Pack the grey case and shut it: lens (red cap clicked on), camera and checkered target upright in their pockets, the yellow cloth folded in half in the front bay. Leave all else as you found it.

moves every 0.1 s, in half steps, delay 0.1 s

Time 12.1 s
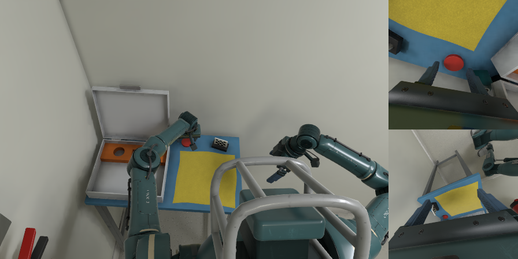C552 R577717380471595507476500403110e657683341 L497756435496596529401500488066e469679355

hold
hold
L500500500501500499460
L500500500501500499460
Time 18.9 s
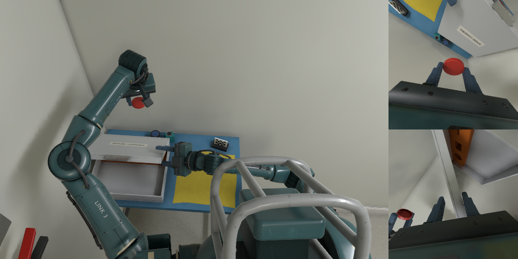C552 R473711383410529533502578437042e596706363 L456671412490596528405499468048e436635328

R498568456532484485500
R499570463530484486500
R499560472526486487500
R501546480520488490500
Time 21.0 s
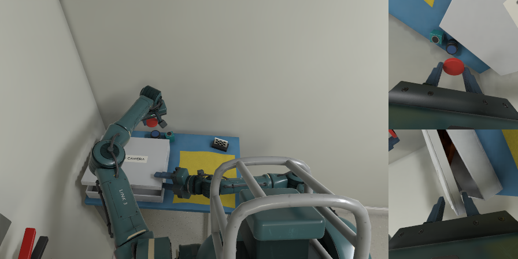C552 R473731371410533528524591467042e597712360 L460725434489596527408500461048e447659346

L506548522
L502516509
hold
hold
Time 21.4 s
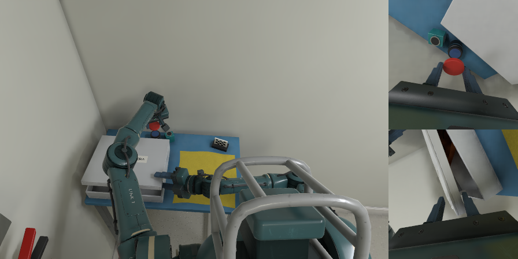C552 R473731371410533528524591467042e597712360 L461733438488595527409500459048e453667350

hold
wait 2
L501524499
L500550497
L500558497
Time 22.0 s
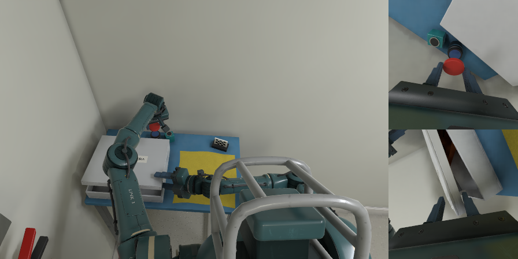C552 R473731371410533528524592467042e597712360 L461737438488596527409500459048e453668350

L500546500
L500526500
hold
hold
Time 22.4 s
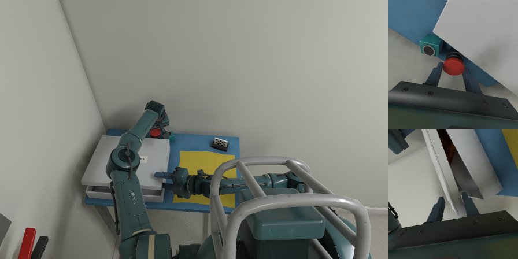C552 R473731371410533528524591467042e597712360 L461745438488595527409500459048e454673351

hold
L500504500
L500508500
L500512500
L500512500
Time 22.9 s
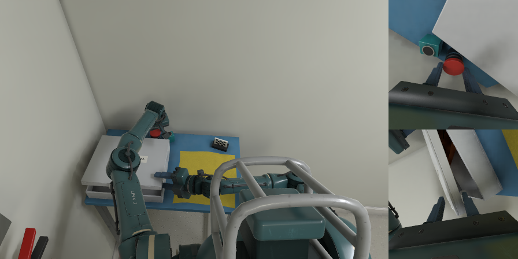C552 R473731371410533528524592467042e597712360 L461745437488595527409500459048e454674351

L500510500
L501512499500498500500
L500514497
L500514500
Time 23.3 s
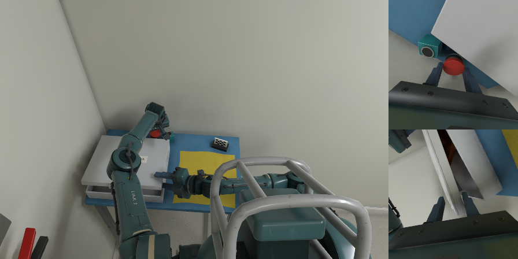C552 R473731371410533528524592467042e597712360 L461748437488595527409500459048e455675351

L500510500
L501512499
L500516497
L500518497
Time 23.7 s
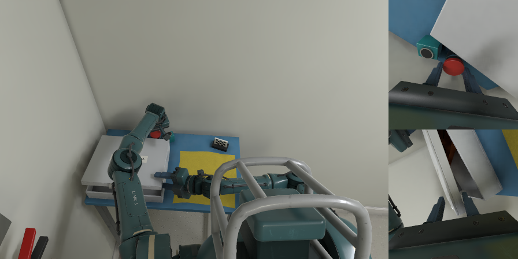C552 R473731371410533528524592467042e597712360 L461748438488595528409500458048e455676351

hold
hold
hold
L500486497
L500454497
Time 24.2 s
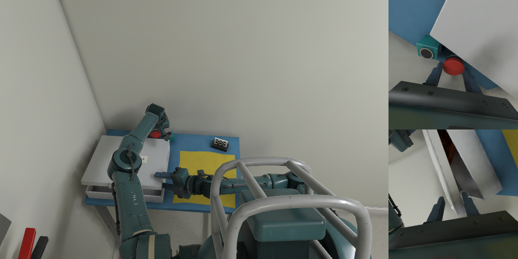C552 R473731371410533528524592467042e597712360 L461748437488595527409500459048e455675351

L494414497
R500498500 L491394490
L481390482e467430479
L476396476
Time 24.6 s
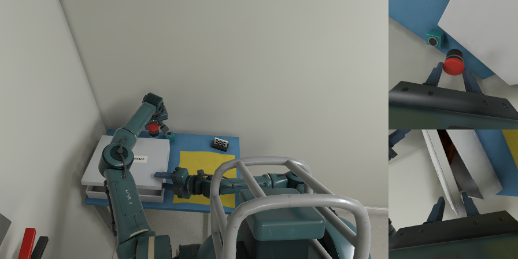C552 R473731371410533528524592467042e597712360 L459728435488595527409500459048e449663348

L469400469
R499496501 L468400467
R500480508493504504500 L465400464
R501460516483510508500 L466402466
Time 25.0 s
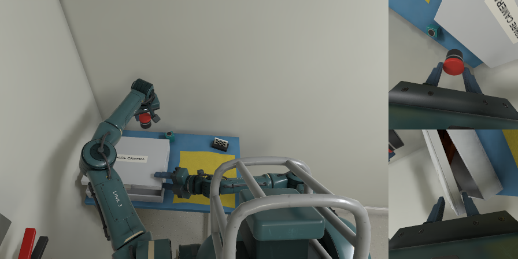C552 R473731372410533528524591467042e597712361 L453709430488595527409500459048e443654343

R500444527475514512500 L465404464
R498436534471516513500 L465404464
R499432541470516514500 L466402466
R501432545469516517500 L465402467e492458470
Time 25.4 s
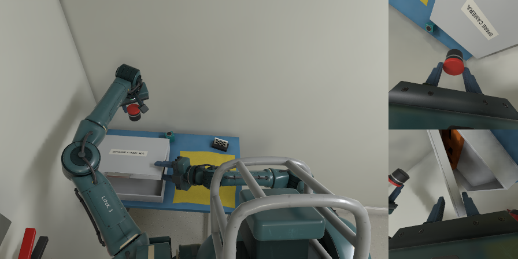C552 R473717378410531531510584446042e597709363 L445686421488595527409500459048e436643333

R500438551469516517500e497476511 L465402467
R500442557471516516500e494476511 L466404466
R498446564471516516500 L469412469
R497452565468516515500 L470426473
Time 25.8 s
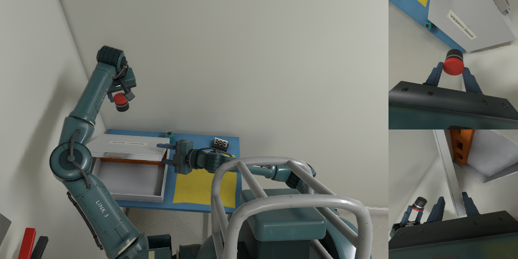C552 R474704389410528534494570429042e596704365 L438666414488595527409501459048e435635328

R495458569468516515500 L481456485
R501460569469516517500
R503466572471514518500
R503470572469514517500
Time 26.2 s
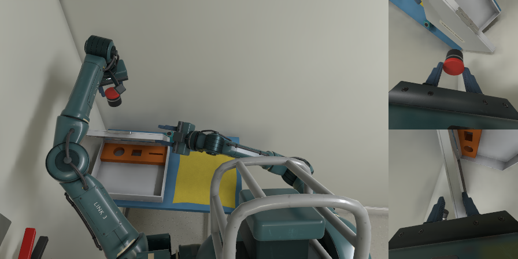C552 R473696404411525538479550416042e593700366 L436660412488596527409500458048e435634327

R503476572471514516500
R502480571472514517500
R502488571471514518500
R502492571471512518490
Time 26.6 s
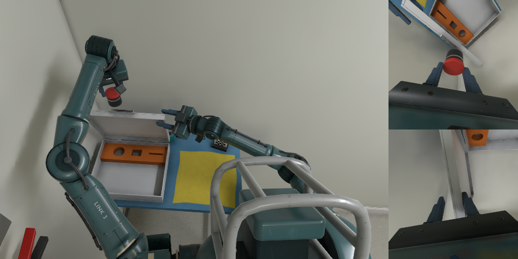C552 R474691419412523541465527410042e589697367 L436661412488596527409500458048e435634327

R502496568469512517500 L500498500
R502498565472512517500
R502500552475510514500
R502502541481508512500
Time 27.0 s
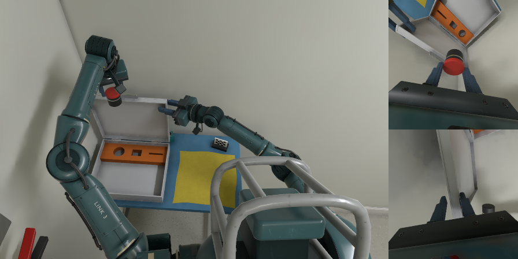C552 R474691432412521543456504410032e583695367 L436660412488596527409500458048e436634327

R501504531487506509500
R500506527488506508500
R500504524490504507500
R502502523490504507500
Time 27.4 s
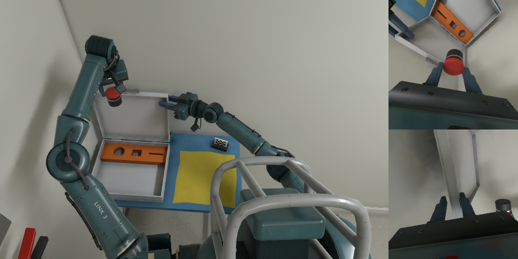C552 R474692438413520545453493412032e580695366 L436660412488596527409500458048e436634327

R502502514
hold
R500500500
hold
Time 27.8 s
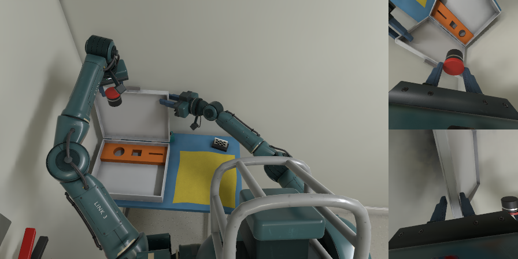C552 R475692440413520545452489413032e578694366 L436660412488596527409500458048e436634327

hold
hold
L493534501
L489568502500498500500
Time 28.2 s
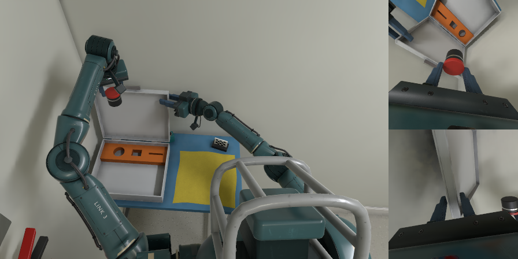C552 R475692440413519545452489413032e578694366 L436663412488595527409500458048e434635327

L481592503500494500500
L481594503500494500500
L483598502500494500500
L484598503500494500500e479532495
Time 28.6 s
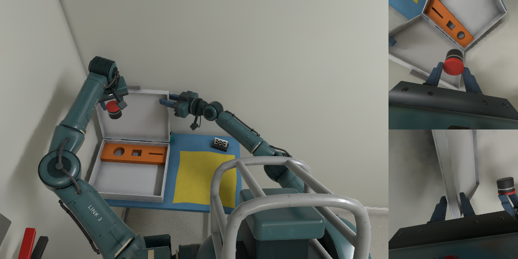C552 R474692440413520545452489413032e578694366 L432683413487595526411500455048e428643325

L484598503500494500500
L483596502500494500500
L481598503500494500500
L481598503500494500500
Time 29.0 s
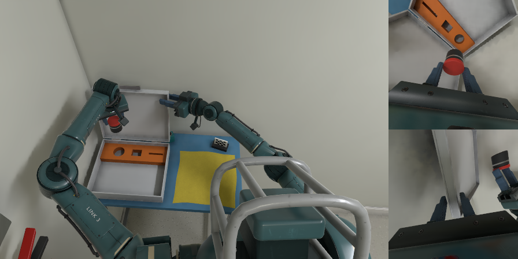C552 R474692440413520545452489413032e578694366 L429701413486596526413500451048e425648325

L483598502500494500500
L484598503500494500500
L486598502500496500500e499534511
L487594504501496501500
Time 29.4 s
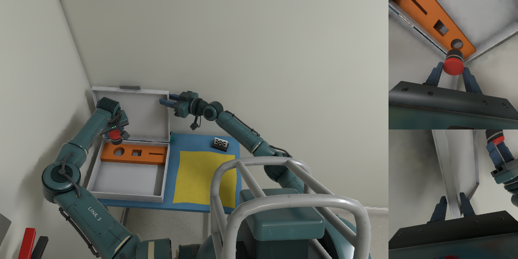C552 R474692440413520545452489413032e578694366 L424725414484596525415500447048e423659327

L493578501
L499558501
L500530500
hold
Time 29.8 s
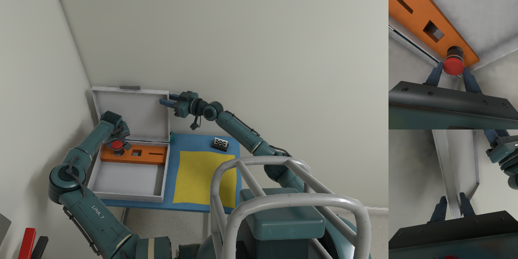C552 R474692440413520545452489413032e578694366 L423738414483595525416499446048e424664329

hold
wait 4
L500502500
L500506500
L500510500
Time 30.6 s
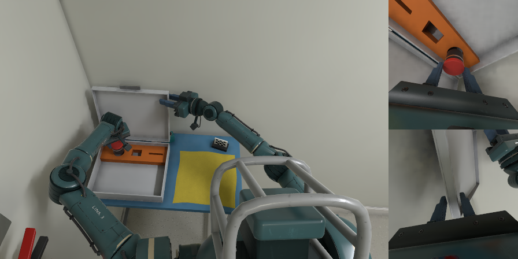C552 R474692440413520545452489413032e578694366 L423738414483595525416499446048e424664329

L500510500
L500510500
L500510500
L500512500
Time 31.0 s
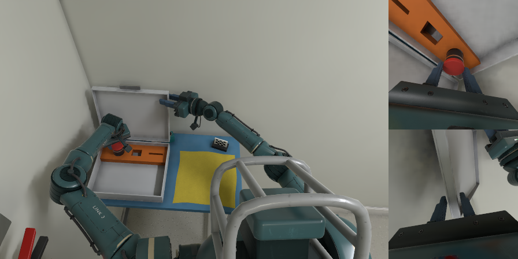C552 R474692440413520545452489413032e578694366 L423741414483595525416499446048e424665329

L500512500
L500510500
L500510500
L501510499
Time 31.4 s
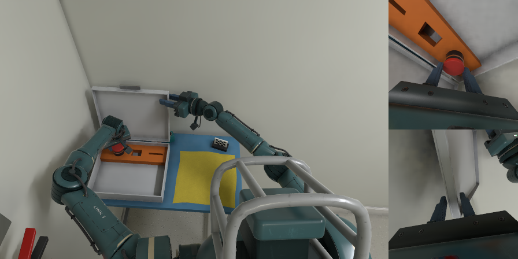C552 R474692440413520545452489413032e578694366 L423743414483595525416499446048e424666330

L501510499
L500510500
L500512500
L500508500
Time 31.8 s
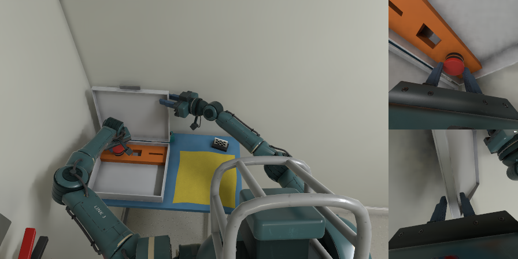C552 R474692440413520545452489413032e578694366 L423746414483595525416499446048e425668330

hold
L500500500
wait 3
L500500500500500500514
hold
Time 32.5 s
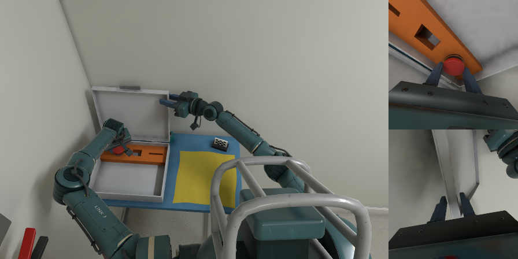C552 R474692440413520545452489413032e578694366 L423747414483595525416499446048e425668330

hold
hold
hold
hold
L503472500
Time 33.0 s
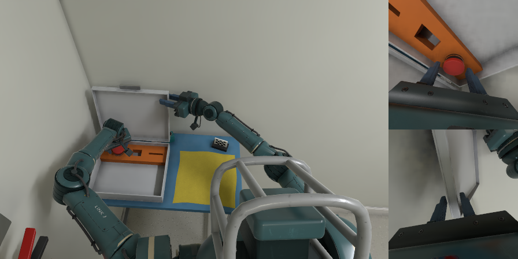C552 R474692440413520545452489413032e578694366 L423747414483595525416499446062e425668330

L507442499
L520420498
L534412496e500454492
L541406498499500499500e506452495
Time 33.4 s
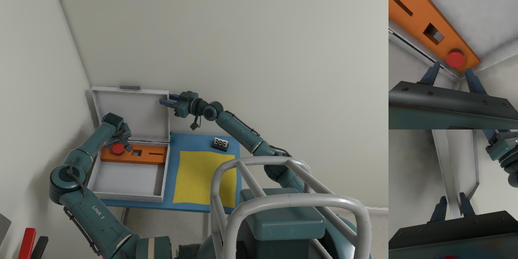C552 R474692440413520545452489413032e578694366 L425737414483595525416500446062e424663329

L544406498e509454495
L543406496e510456496
L543406496
L543408496
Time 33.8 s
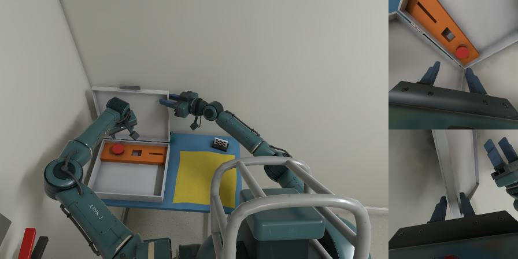C552 R474692440413520545452489413032e578694366 L434717413484595525416500446062e425653328

L543408496
L543406496
L543406496
L541408498
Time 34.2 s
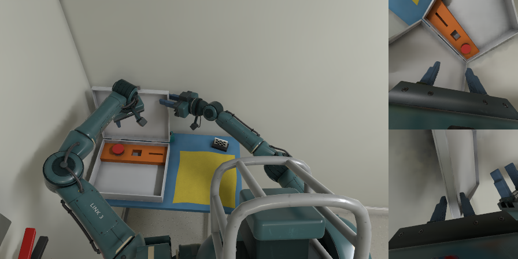C552 R474692440413520545452489413032e578694366 L444694413484596525416500446062e430643328

L541410498e534456505
L538414498
L534426496
L520456498
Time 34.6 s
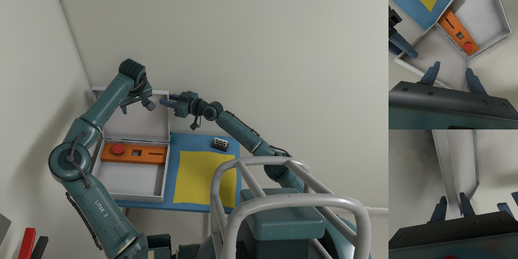C552 R474692440413520545452489413032e578694366 L452677412484596525416500446062e435636329

hold
hold
L500500500
R500498497500500500510
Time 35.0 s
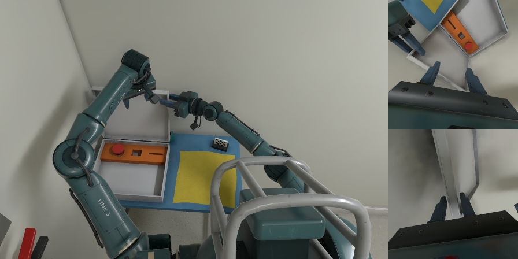C552 R474692440413520545452489413032e578694366 L454672412484596525416500446062e438634329

R498496483507498496500
R496496466518494490500e529498506
R498494450523490484500
R497492440526488481500
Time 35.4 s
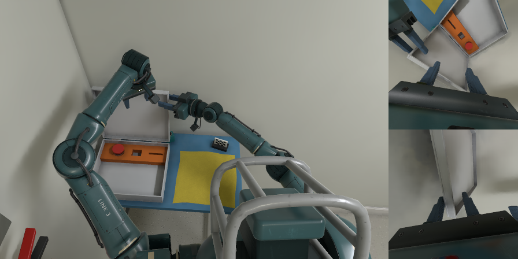C552 R474691435413520545454499411042e583694367 L455672412484596525416500446062e438634329

R495494435528488483500 L500500500
R493498433531488483500
R495504432529488482500
R496508430529488482500
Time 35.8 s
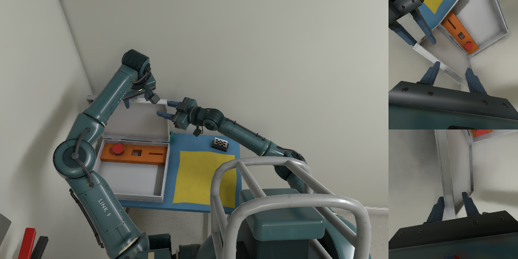C552 R474690424412522542462520410042e587695368 L455672412484596525416500446062e438634329

R496514430529488484500
R498520429529486484500
R499526431528486483500
R498530432529486482500
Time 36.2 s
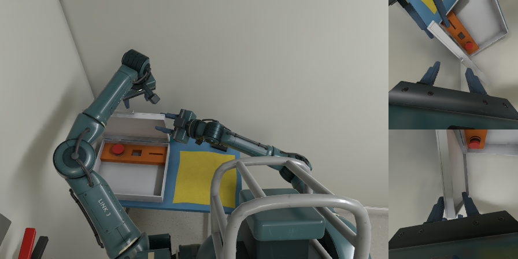C552 R473693409411524539474543414042e592698367 L455672412484596525416500446062e438634329

R498534435531486483500
R498540435529486484500
R499546436529486484500
R497548440529486484500
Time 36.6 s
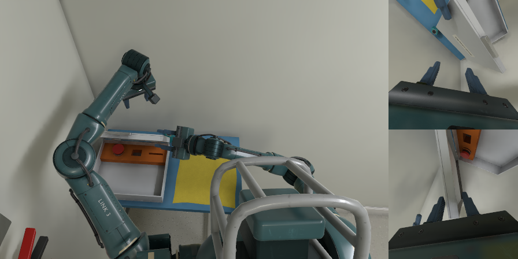C552 R473700394411527536489564424042e594701366 L455672412484596525416500446062e438634329

R499554445529486484500
R498556448529484484500
R500560452530484486500
R501562456529484487500
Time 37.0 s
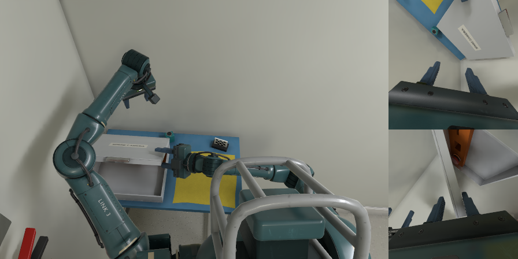C552 R472711382410530533504579439042e596705364 L454672412484596525416500446062e438634329

R499566460529486487500
R499564466528486486500
R498554474525486488500
R499540484519490491500
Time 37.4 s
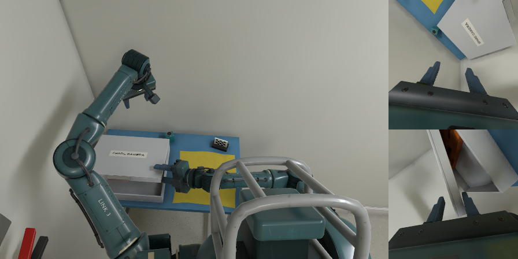C552 R472725374410532530518589459042e596710362 L455672412484596525416500446062e438634329

R500522492
hold
hold
hold
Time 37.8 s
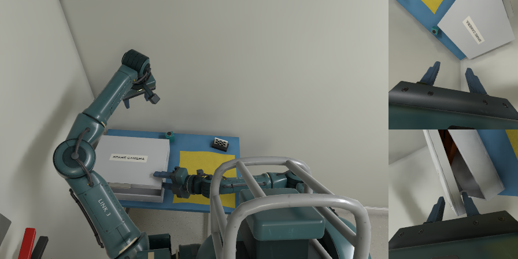C552 R472731372410533529523592467042e596711361 L455672412484596525416500446062e438634329

L511534512500502500500
L523568525500504500500
R500500500500498500500 L529590535500506500500
L532592536501506499500
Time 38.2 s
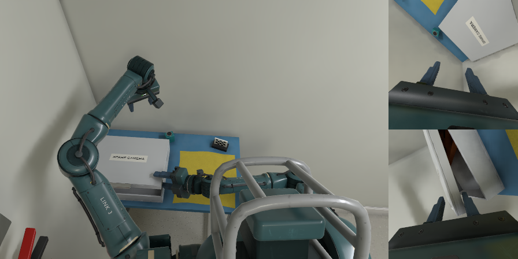C552 R472731372410533529523592467042e596711361 L458681416485596525415500448062e438637332

R500500500 L532594536501506499500
L532594536500506500500e524536535
L532596536500506500500e529538538
L532596536500506500500
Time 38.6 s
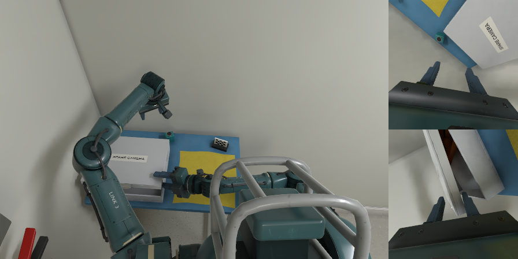C552 R472731371410533528524592467042e596711361 L464701423486596526412500452062e442645339

L531594537501506499500
L532594536501506499500
L532594536500506500500
L532594536500506500500
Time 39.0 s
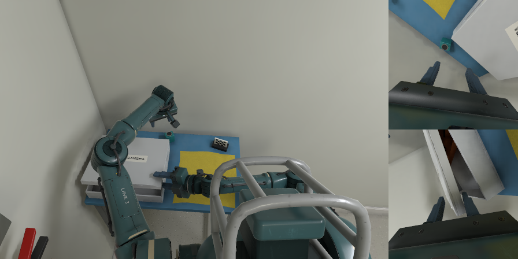C552 R472731371410533528524592467042e596711361 L471721431487596526410500456062e449656347

L531588534501506499500
L525576528503506500500
L515544516
L505514506
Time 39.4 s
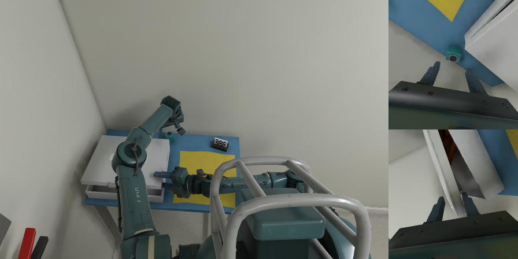C552 R472731372410533528524592467042e596711361 L477739437488596527409500460062e460670353

L499500501500500500500
hold
L500500500
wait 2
L500516500
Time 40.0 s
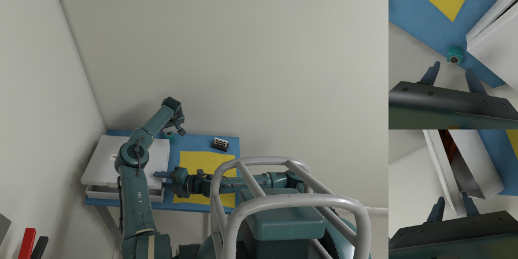C552 R472731372410533528524592468042e596711361 L477739438488596527409500460062e461670353

L500532500
L501540499
L501538499
L500536500
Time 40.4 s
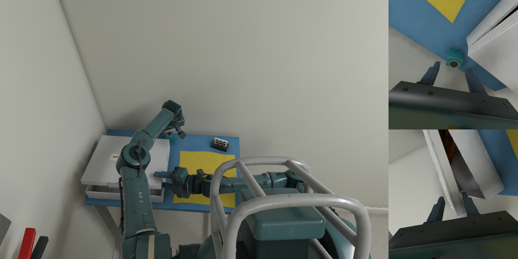C552 R472731372410533528524592467042e596711361 L477745438488596527409500459062e462673353

L500530500
L500518500
hold
hold
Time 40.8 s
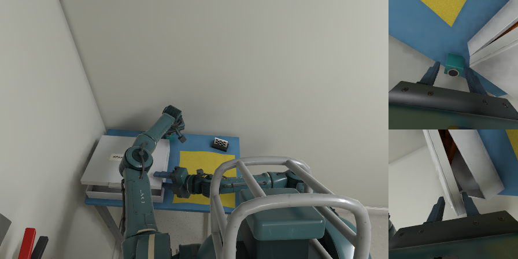C552 R472731372410533528524592467042e596711361 L477751438488596527409500460062e463677354

L500500500500500500460
L500500500500500500460
L500500500500500500460
L500500500500500500460
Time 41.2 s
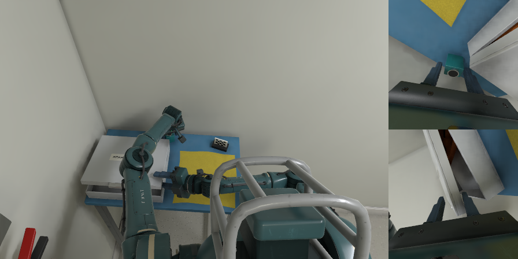C552 R472731372410533528524592467042e596711361 L477751438488596527409500460044e463677354

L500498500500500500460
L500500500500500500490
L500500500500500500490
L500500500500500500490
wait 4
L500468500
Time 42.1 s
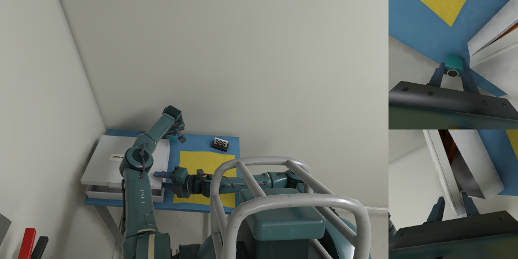C552 R472731372410533528524592468042e596711361 L477751438488596527409500460039e463677354

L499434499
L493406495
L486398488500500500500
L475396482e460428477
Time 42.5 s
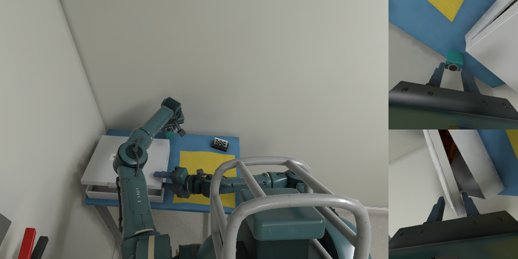C552 R472731372410533528524592468042e596711361 L476737437488595527409500460041e460670353

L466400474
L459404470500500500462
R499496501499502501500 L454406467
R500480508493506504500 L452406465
